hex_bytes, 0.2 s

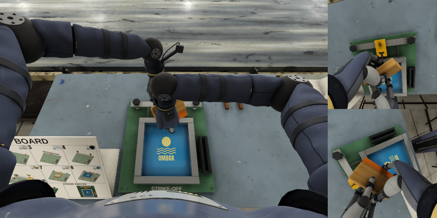R 4 548 296, -27 80 54, 39 60 -70, 96, tips 15 -12 123, 24 103 125, 6 106 126, -10 41 62, -22 40 55. L 23 537 332, 41 59 -69, 29 -80 -52, 22, tips 16 -29 124, 21 -66 125, 5 -66 125, -12 -66 121, -28 -65 109. Base. Head 2 60. Camera 704, 0 87 50, 100 0 0

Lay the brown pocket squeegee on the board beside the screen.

8008008008008008000008008008008008008008008008008007FC80F801801812800800800800800800EBB800800800800800800800800800800800800800800800800800800800800
